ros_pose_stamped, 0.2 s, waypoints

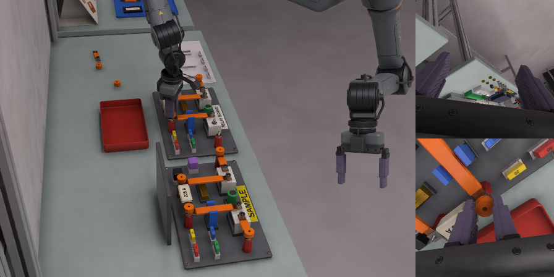R 400 -180 98, 0 0 -100, 86 50 0, 25. L 363 505 237, 31 41 -86, -26 90 34, 94. Base. Camera 1332 897 1098, -57 -55 -61, -72 69 5
right_pose: {position: {x: 0.4002, y: -0.1802, z: 0.0984}, orientation: {x: 0.498, y: 0.867, z: 0.000, w: 0.001}}
right_gripper: {position: 0.0254}
left_pose: {position: {x: 0.3632, y: 0.5055, z: 0.2368}, orientation: {x: -0.100, y: 0.958, z: 0.197, w: 0.183}}
left_gripper: {position: 0.0940}
base: {forward: 0.0000, left: 0.0000, turn_left: 0.000}

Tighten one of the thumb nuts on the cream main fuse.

right_pose: {position: {x: 0.4004, y: -0.1808, z: 0.0976}, orientation: {x: 0.644, y: 0.765, z: 0.000, w: 0.001}}
right_gripper: {position: 0.0004}
left_pose: {position: {x: 0.3630, y: 0.5057, z: 0.2373}, orientation: {x: -0.095, y: 0.959, z: 0.196, w: 0.179}}
base: {forward: 0.0001, left: 0.0001, turn_left: 0.000}
